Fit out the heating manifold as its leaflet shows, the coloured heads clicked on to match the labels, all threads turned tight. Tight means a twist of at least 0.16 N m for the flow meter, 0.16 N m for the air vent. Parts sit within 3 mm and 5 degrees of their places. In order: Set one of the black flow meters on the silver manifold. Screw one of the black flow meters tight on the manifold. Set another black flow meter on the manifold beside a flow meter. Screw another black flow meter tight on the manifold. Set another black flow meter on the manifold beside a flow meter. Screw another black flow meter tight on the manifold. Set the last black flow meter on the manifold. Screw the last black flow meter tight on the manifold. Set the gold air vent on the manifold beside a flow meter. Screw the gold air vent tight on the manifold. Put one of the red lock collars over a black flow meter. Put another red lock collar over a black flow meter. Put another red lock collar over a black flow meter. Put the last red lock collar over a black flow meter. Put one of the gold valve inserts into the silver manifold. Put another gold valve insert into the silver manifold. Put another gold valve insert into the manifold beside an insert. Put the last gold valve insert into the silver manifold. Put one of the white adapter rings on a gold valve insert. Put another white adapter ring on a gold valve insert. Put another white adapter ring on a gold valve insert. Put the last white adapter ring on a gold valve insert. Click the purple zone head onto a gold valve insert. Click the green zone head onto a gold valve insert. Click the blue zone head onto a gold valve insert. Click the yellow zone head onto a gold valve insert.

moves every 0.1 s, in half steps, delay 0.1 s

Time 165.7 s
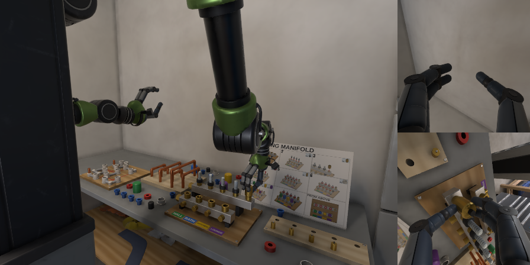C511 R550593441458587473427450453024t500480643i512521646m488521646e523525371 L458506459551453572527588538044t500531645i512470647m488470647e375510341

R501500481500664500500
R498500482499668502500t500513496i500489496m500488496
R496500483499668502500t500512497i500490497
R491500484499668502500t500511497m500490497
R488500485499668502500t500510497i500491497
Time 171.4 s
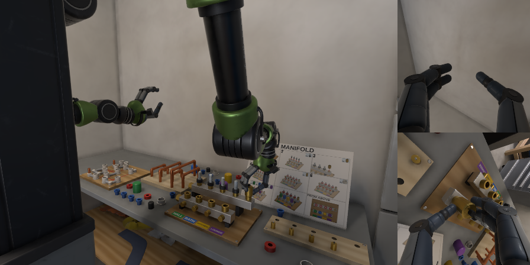C511 R551594440450587494414450489025t500479644i512521646m488521646e522527367 L458506459551453572527588538044t500531645i512470647m488470647e375510341

R497498484498666499500t500510497
R495498485497668501500i500491497m500490497
R492500486499668502500t500509498i500492498
R490500488499668502500t500508498i500493498m500491497
R488500491499668502500m500492497
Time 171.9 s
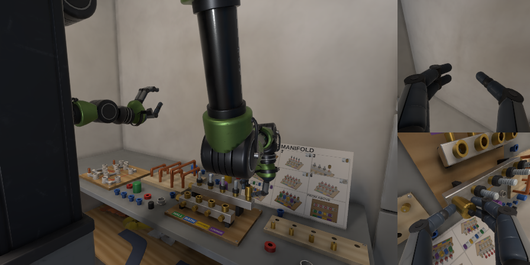C511 R550594439473587542452450572026t500478645i512521646m488521647e516533354 L458506458551453572527588538044t500531645i512470647m488470647e375511341

R487500495499666502500t500507498i500493498m500493498
R488500498499666502500t500506498i500494498
R489500500499668502500t500506499
R490500503500668500500
R492500505500668500500t500508498
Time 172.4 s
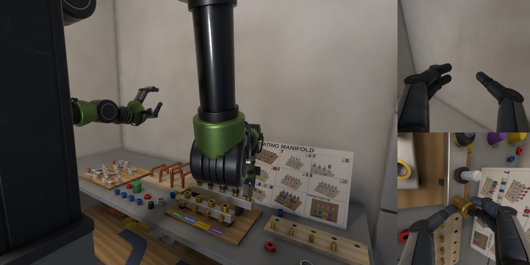C511 R549594439526587543543450575027t500477645i512521646m488521647e510535348 L458506458551453572527588538044t500531645i512470647m488470647e375511341

R493500508502668501500
R495500509502662501500t500506499i500496499m500495499
R497500507502626501500t500502500i500498500m500498500
R499500504502584501500t500499500i500501500m500501500
R500500500502544501500t500498500i500502500m500502500
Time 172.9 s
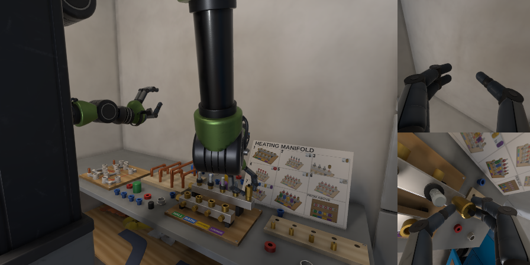C511 R548594440550586500586450503028t500477645i512522647m488522647e511533357 L458506459551453572527588538044t500531645i512470647m488470647e375511341

Rt500496500i500503500m500503500
R501498498502508501500t500495500i500504500m500504500
Rt500492500i500507499m500507499
Rt500495500i500506499
Ri500504500
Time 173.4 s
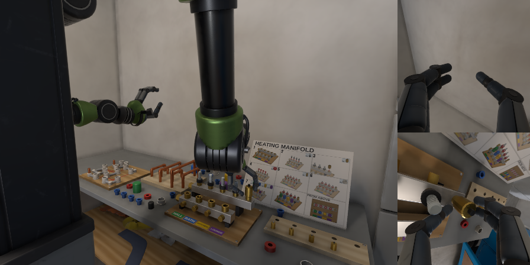C511 R548594440549587494586450491040t500470645i512528646m488527647e511532359 L458506458551453572527588538044t500531645i512470647m488470647e375511341

R499500497500492500500m500502500
R500500494500454500500
R502500490501408498500
R503498486501372498500
R504498484500354500500
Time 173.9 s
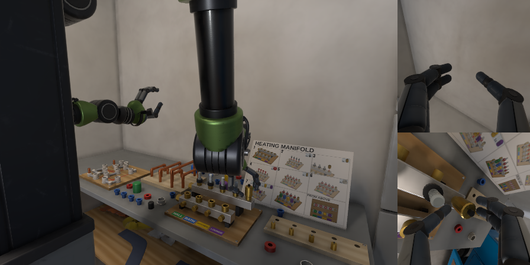C511 R549594440550586508585450514045t500469645i512530647m488530646e511533356 L458506459551453572527588538044t500531645i512470647m488470647e375511341

R505498487500348500500
R507500488500346500500
R508500490500344500500
R509500493498344499500
R508500495498344499500
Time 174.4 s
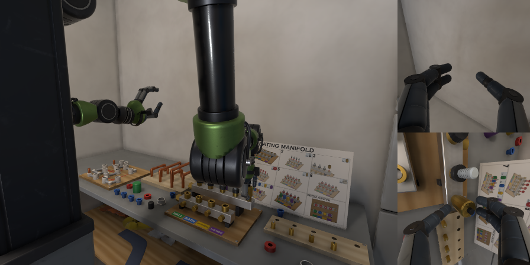C511 R550594439524586545542449575045t500469645i512530647m488530646e510535348 L458506458551453572527588538044t500531645i512470647m488470647e375511341

R510500497498344499500
R511500500498344499500
R510498502498344499500
R509498503498344499500
R509498505501344498500
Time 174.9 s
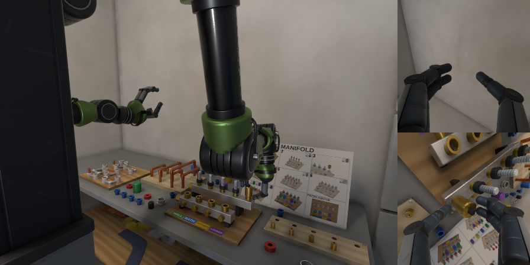C511 R550594439474586543456449574045t500469645i512530647m488530646e515533353 L458506458551453572527588538044t500531645i512470647m488470647e375511341

R506498507501344498500
R504498508501344498500t500503500i500496500m500496500
R501498509501344498500t500504500i500495500m500495500
R498498510501344498500t500504500i500495500
R497498509501344498500t500504500i500495500m500495500
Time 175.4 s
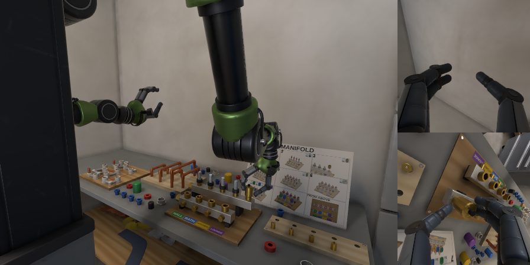C511 R551594440449586500414449499040t500471645i512528647m488528646e522528365 L458506459551453572527588538044t500531645i512470647m488470647e375511341

R495498509501354498500t500504500i500495500m500495500
R498498506501398498500t500504500
R499498502501458498500
R504500495502536501500t500511496i500491497m500491497
R506500489502598501500t500519492i500484494m500484494
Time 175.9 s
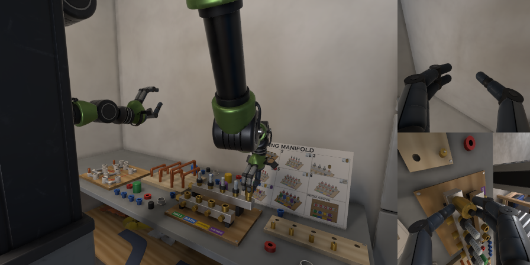C511 R550594441466586463442450436030t500476645i512523647m488523647e523524373 L458506459551453572527588538044t500531645i512470647m488470647e375510341

R507500486502638501500t500519492i500483494m500483494
R506498483500658500500t500514495i500487496m500487496
R504498482498664499500
R500498483498666499500t500513496
R497498484497666501500t500514496i500487496m500486496
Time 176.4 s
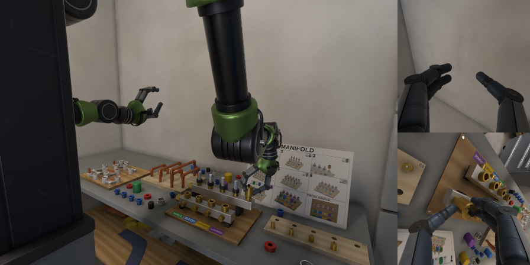C511 R551594440450587505414450508025t500479644i512521646m488521646e522529364 L458506459551453572527588538044t500531645i512470647m488470647e375511341

R495498485499668502500t500511497i500489497m500489497
R492498486499668502500t500510497i500490497m500490497
R490498488500668500500i500491497m500491497
R488498491499666502500t500509497
R487498495499666502500t500509498i500492498
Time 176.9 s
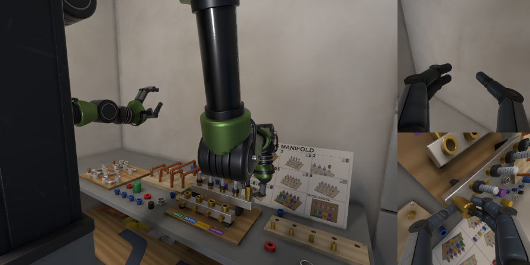C511 R550594439478587545461450577026t500478644i512521646m488521646e514534352 L458506458551453572527588538044t500531645i512470647m488470647e375511341

R488498498499666502500t500508498m500492498
R489500500500668500500t500509498
R490500503500668500500t500508498i500493498
R492500505502668501500t500510497i500492497
R493500508502668501500
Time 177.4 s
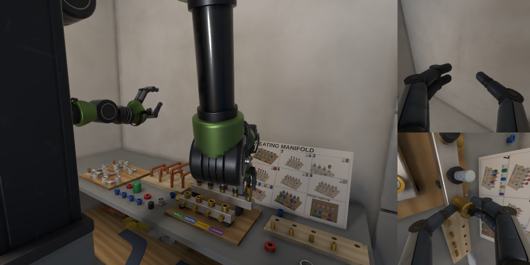C511 R549594439535586536559450564026t500478644i512521646m488521646e510535349 L458506458551453572527588538044t500531645i512470647m488470647e375511341

R495500509502662501500t500508498i500494498m500494498
R497500507502626501500t500503499i500498499m500498499
R499500504502584501500t500499500i500501500m500501500
R500500500502544501500t500498500i500502500m500502500
R501498498502520501500t500496500i500503500m500503500
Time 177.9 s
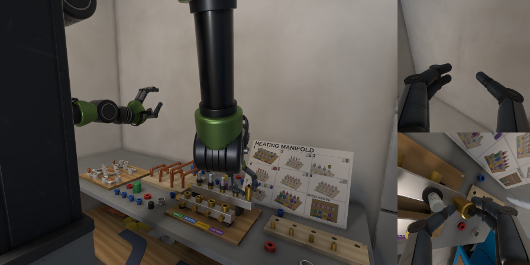C511 R548594440550586497586450496028t500477644i512522646m488522647e511532358 L458506459551453572527588538044t500531645i512470647m488470647e375511341

Rt500495500i500504500m500504500
Rt500492501i500508500m500507500
Rt500495501i500506500
hold
R499500497500492500500
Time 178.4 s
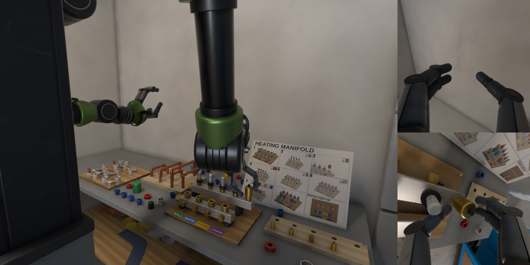C511 R548594440550587494586450491043t500469645i512530647m488529647e511532359 L458506458551453572527588538044t500531645i512470647m488470647e375511341

R500500494500454500500
R502500490500410500500
R503498486500374500500
R503498486500354500500
R505498487500348500500
